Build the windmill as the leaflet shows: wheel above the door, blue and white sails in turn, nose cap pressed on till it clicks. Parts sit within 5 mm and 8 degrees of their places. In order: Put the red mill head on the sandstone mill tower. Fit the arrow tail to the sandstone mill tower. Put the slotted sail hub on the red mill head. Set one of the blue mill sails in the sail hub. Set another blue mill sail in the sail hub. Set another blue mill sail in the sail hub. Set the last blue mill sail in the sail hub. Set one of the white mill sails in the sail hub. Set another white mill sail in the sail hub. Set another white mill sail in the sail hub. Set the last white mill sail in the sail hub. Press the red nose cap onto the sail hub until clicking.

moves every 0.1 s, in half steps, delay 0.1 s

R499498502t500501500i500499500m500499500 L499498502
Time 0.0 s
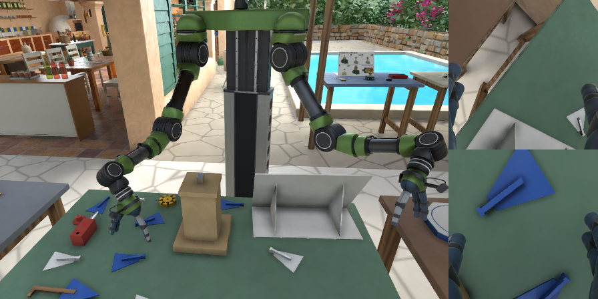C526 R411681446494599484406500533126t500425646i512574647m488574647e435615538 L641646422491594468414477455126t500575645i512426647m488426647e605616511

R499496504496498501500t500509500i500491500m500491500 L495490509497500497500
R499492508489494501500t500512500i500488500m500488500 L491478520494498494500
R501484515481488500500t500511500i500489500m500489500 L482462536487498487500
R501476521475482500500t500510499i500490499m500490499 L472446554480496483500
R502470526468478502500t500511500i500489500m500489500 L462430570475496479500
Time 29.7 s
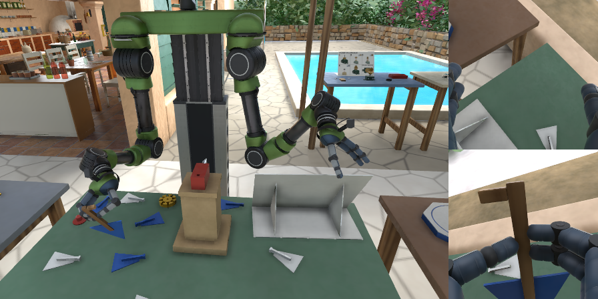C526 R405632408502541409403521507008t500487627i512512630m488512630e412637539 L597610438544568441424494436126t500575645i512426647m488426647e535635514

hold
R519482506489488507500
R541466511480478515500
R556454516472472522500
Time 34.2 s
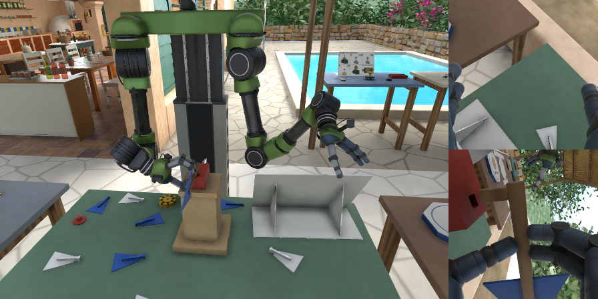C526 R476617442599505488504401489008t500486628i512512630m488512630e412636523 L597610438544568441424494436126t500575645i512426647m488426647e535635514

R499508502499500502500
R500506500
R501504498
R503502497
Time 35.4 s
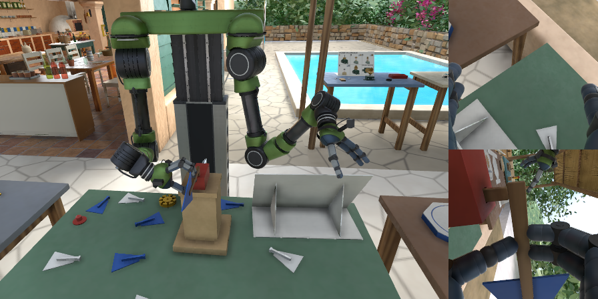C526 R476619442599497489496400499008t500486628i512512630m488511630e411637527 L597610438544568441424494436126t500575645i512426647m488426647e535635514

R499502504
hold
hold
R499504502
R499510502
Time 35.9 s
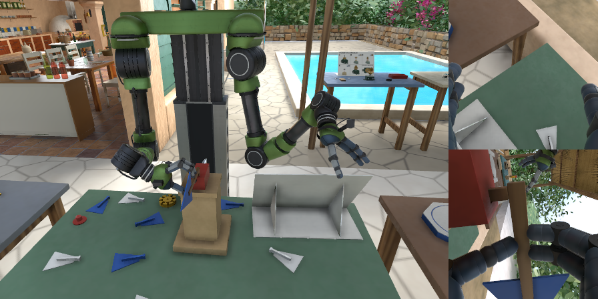C526 R476619442599495488495400501008t500486628i512512630m488511630e411637529 L597610438544568441424494436126t500575645i512426647m488426647e535635514

R499514502
R497516503
R497514503
R497510503
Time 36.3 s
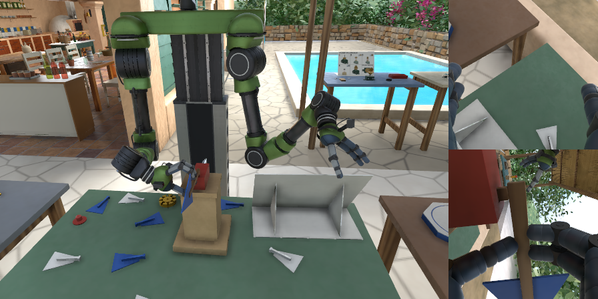C526 R476621442599495488495400501008t500486628i512512630m488511630e411637529 L597610438544568441424494436126t500575645i512426647m488426647e535635514

R499506502
R499504502
hold
hold
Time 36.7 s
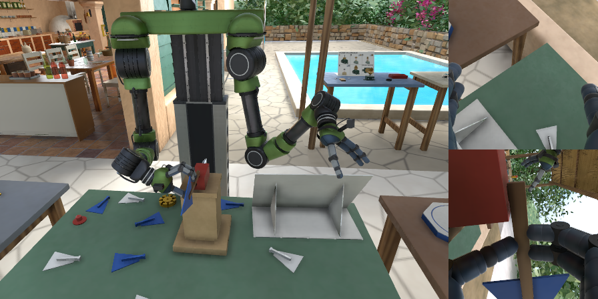C526 R476623442599495488495400501008t500486628i512512630m488511630e411637530 L597610438544568441424494436126t500575645i512426647m488426647e535635514

R497500503t500508496i500491495m500492495
Rt500503499i500497499m500497499
R495500503t500499500i500501500m500501500
Rt500498500i500502500m500502500
R495500503t500497499i500503499m500503499
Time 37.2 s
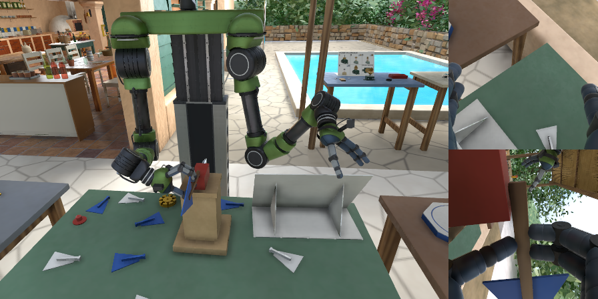C526 R475623442599495488495400501011t500485629i512513631m488513631e411637530 L597610438544568441424494436126t500575645i512426647m488426647e535635514

R492500504t500496499i500503499m500504499
R484498505t500487501i500513500m500513500
R468500507499498502500t500480507i500520505m500520505
R434506510496498505500t500475517i500525516m500525516
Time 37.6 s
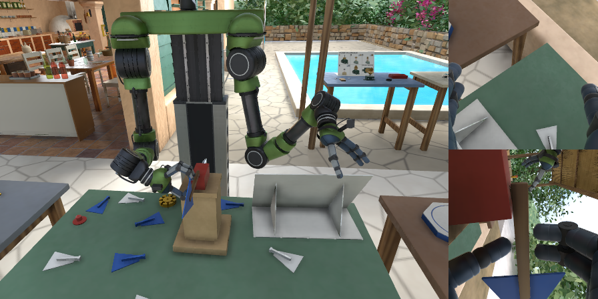C526 R474623442599495488495400501028t500476629i512521631m488521630e411637530 L597610438544568441424494436126t500575645i512426647m488426647e535635514

R403516513492496512500t500474515i500526515m500526515
R393528518487494521500t500476509i500523509m500523509
R401538520483490532500t500474503i500524503m500524503
R416544519481488538500t500478501i500524501m500524501
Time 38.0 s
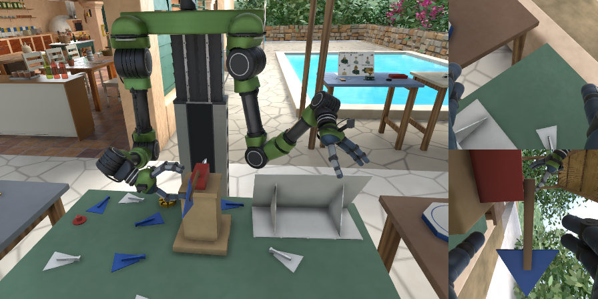C526 R460626444599502490503400505091t500445645i512553646m488552646e410637531 L597610438544568441423494436126t500575645i512426647m488426647e535635514

R431546517480486542500i500517500
R440550516482486542500t500493499i500508499m500509499
R444552515485484546500
R446556516487484546500t500499500i500501500m500501500
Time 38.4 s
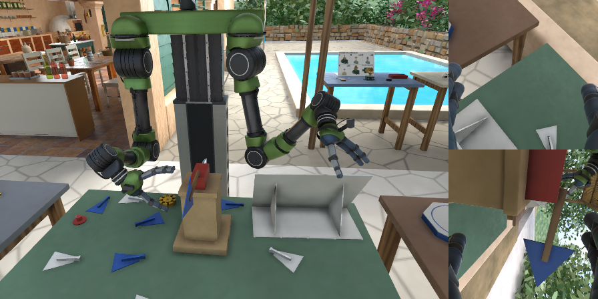C526 R448635447597524496524404517126t500426645i512573647m488573646e410637531 L597610438544568441424494436126t500575645i512426647m488426647e535635514

R450558517489484547500
R453562521491484546500
R459564522493484546500
R462562526491482546500
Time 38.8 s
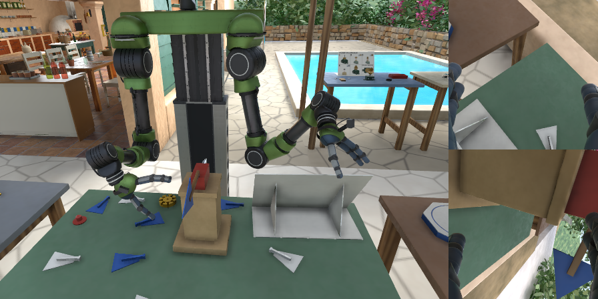C526 R440645449588547502545415526126t500425646i512574647m488574646e410637531 L597610438544568441424494436126t500575645i512426647m488426647e535635514

R466558527490482545500
R470552528486480542500
R472548527484480541500
R474542527481478540500
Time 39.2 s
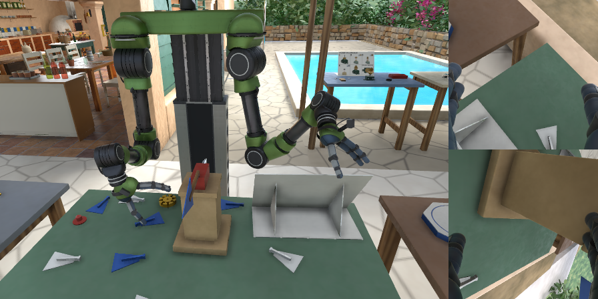C526 R434655453574567507561430536126t500425646i512574647m488574647e411637535 L597610438544568441424494436126t500575645i512426647m488426647e535635514

R477536526479476537500
R479534525479476537500
R479534520481476538500
R480536517483476539500
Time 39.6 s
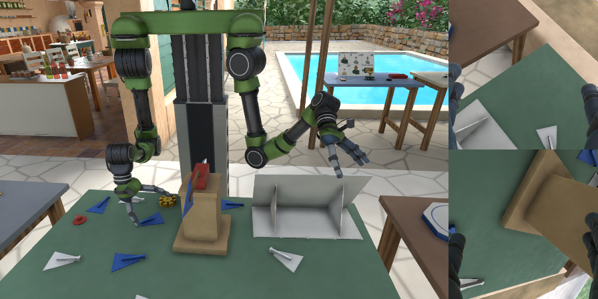C526 R430661457556582507568449552126t500425646i512574647m488574647e411637542 L597610438544568441424494436126t500575645i512426647m488426647e535635514

R480540515483476539500
R482544511485474539500
R485550508487474540500
R486552504488474538500
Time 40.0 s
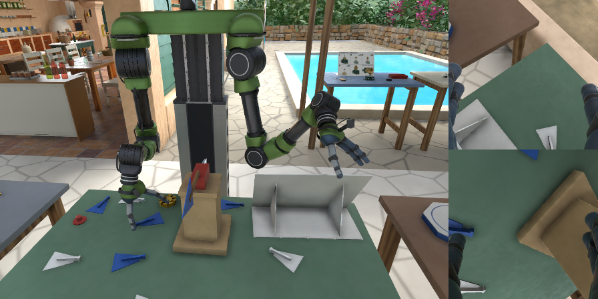C526 R427668459536593506569469565126t500425646i512574647m488574647e409636549 L597610438544568441424494436126t500575645i512426647m488426647e535635514

R489554503489474539500
R489552501488472538500
R491550501488472536500
R494542500489474532500
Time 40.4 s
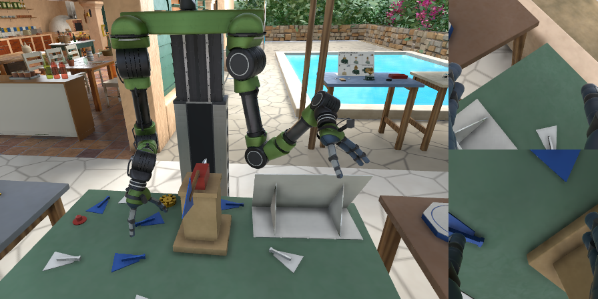C526 R424677459514599504563488577126t500425646i512574647m488574647e406635552 L597610438544568441424494436126t500575645i512426647m488426647e535635514

R496532501492478525500
R497520501494486517500
R497510501498492508500
hold
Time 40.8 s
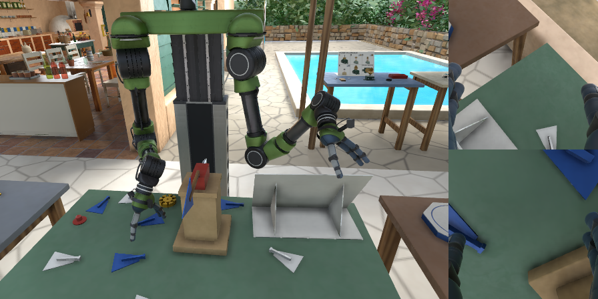C526 R423682458500600500554500584126t500425646i512574647m488574647e404635554 L597610438544568441424494436126t500575645i512426647m488426647e535635514

R499500502
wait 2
B497500500
B488500500
B474500500
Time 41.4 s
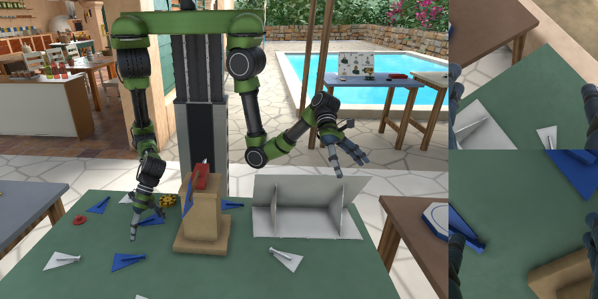C526 R424683459500600500554500584126t500425646i512574647m488574647e404635555 L597610438544568441424494436126t500575645i512426647m488426647e535635514

B460500500
B449500501
B441500501
B437500501
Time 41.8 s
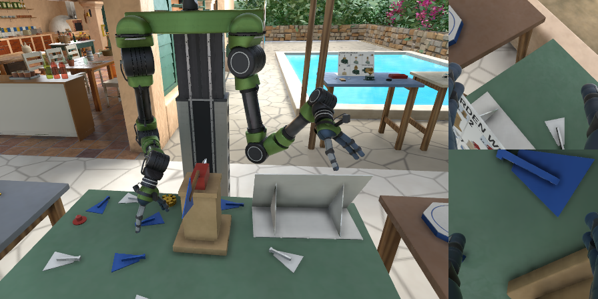C526 R425683473500600500554500584126t500425646i512574647m488574647e405635570 L598610453544568441424494436126t500575645i512426647m488426647e537635529

B435500500
B437500500
B442500500
B450500501
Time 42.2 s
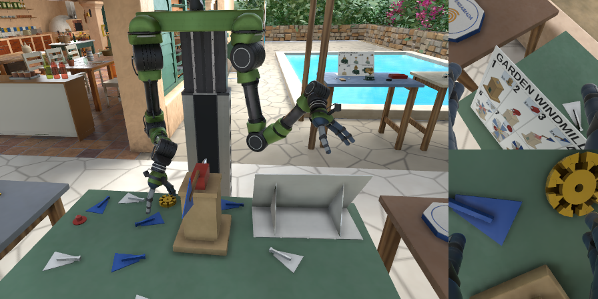C526 R428683500500600500554500584126t500425646i512574647m488574647e408635596 L602610481544568441424494436126t500575645i512426647m488426647e540635555

B461500501
B473500500
B487500500
hold
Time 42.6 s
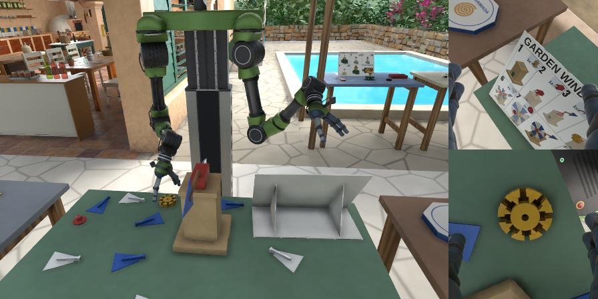C526 R430682518500600500553500585126t500425646i512574647m488574647e410635613 L604609499544567441424493436126t500575645i512426647m488426647e542635573

hold
hold
hold
hold
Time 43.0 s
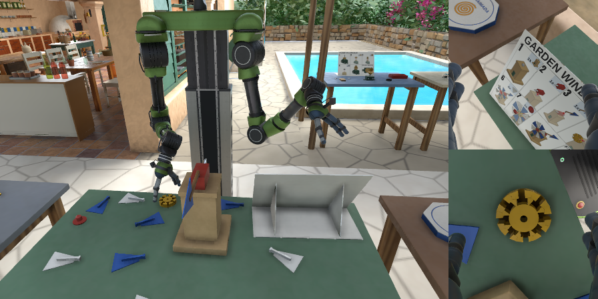C526 R430683517500600500553500585126t500425646i512574647m488574647e410635613 L604610498544568441424494436126t500575645i512426647m488426647e542635573

hold
hold
hold
hold
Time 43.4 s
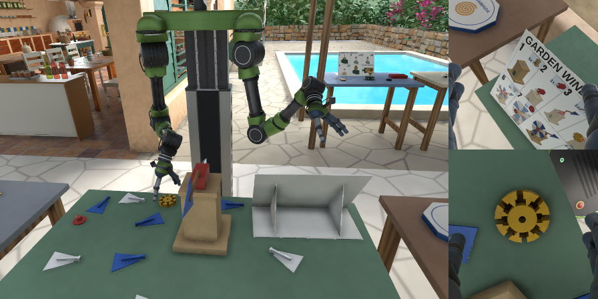C526 R431683518500600500553500585126t500425646i512574647m488574647e410635614 L604610499544568441424494436126t500575645i512426647m488426647e542635573

hold
hold
hold
hold
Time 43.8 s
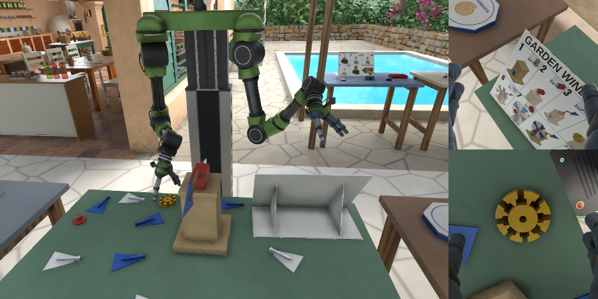C526 R430683518500600500553500585126t500425646i512574647m488574647e410635614 L604610498544568441424494436126t500575645i512426647m488426647e542635573

hold
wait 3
R497526501t500502500i500497500m500497500
R497550501500502500500t500511500i500489500m500489500
R496566501t500512500i500489500m500488500
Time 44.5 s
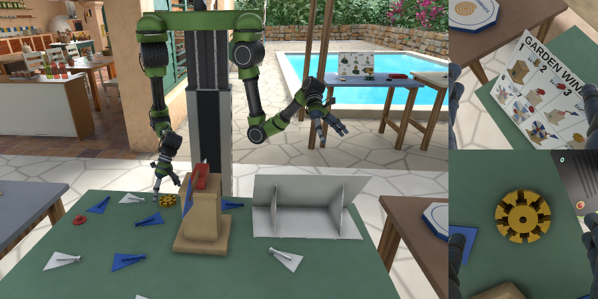C526 R430685518500600500553500585126t500427646i512572647m488572647e410635614 L604610499544568441424494436126t500575645i512426647m488426647e542635573

R497562501t500511499i500490499m500489499
R497546501t500510499i500490499m500489499
R499532502t500503500i500498500m500498500
Rt500512501i500491501m500491501
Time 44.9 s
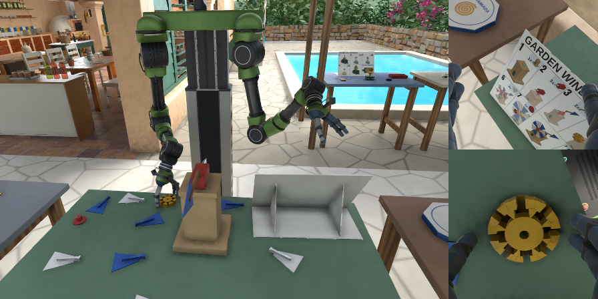C526 R430694518500600500554500584098t500442645i512557646m488557646e410635614 L604610498544568441424494436126t500575645i512426647m488426647e542635573

Rt500502500i500498500m500497500
Rt500510500i500492500m500491500
Rt500498500i500500499m500501500
Rt500498500m500502500
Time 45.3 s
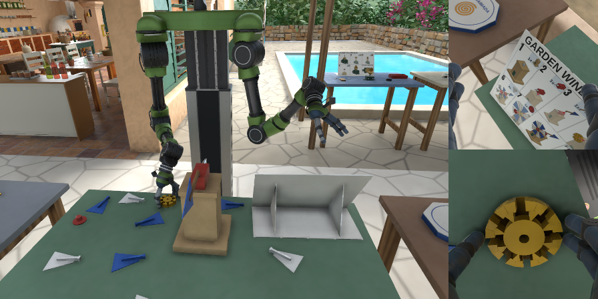C526 R430696518500600500554500584085t500449646i512552647m488551647e410635614 L604610498544568441424494436126t500575645i512426647m488426647e542635573

Ri500502500
Rt500503499i500495500m500496499
Rm500495500
Rt500504500i500495500m500495500
Rt500505500i500495500m500494500
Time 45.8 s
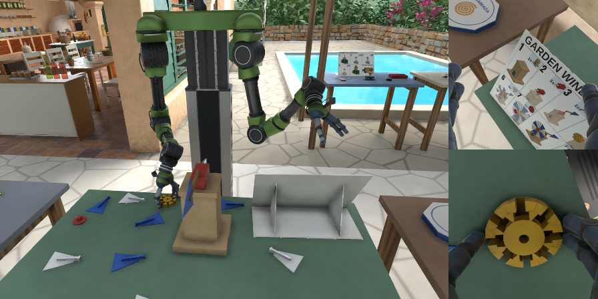C526 R430696518500600500554500584084t500449645i512550646m488550646e410635614 L604610498544568441424494436126t500575645i512426647m488426647e542635573

Rt500505500i500495500
Rt500505500i500495500m500495500
Rt500501500i500495500m500495500
Rt500505500i500496500m500496500
Rt500515499i500490500m500489500
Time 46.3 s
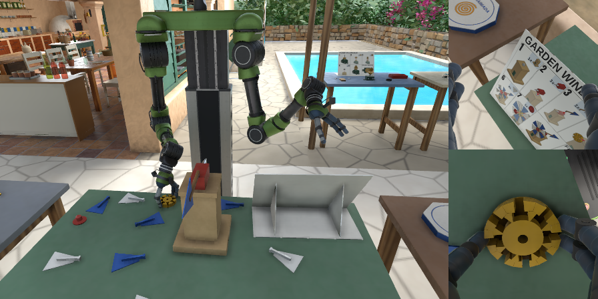C526 R430696518500600500554500584074t500453645i512544646m488544646e410635614 L604610498544568441424494436126t500575645i512426647m488426647e542635573

Rt500525496i500483498m500483498
Rt500526496i500481498m500481498
Rt500527495i500479497m500478497
R499492502i500478497
R499476502
R504446501497498501500t500525496
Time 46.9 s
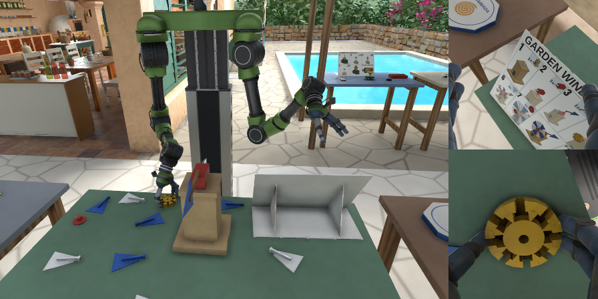C526 R430695518500600500554500584070t500456645i512544646m488544646e410635614 L604610498544568441424494436126t500575645i512426647m488426647e542635573

R509410499492498504500
R524392497484496510500
R539394496474494515500
R552410496465492518500
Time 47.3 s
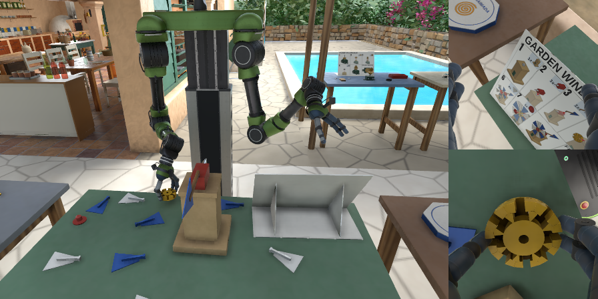C526 R431684517498600497553504585070t500456645i512544646m488544646e409635614 L604610498544568441424494436126t500575645i512426647m488426647e542635573

R559428494458492518500
R561440493456490517500
R563446493457488515500
R564448491455488515500
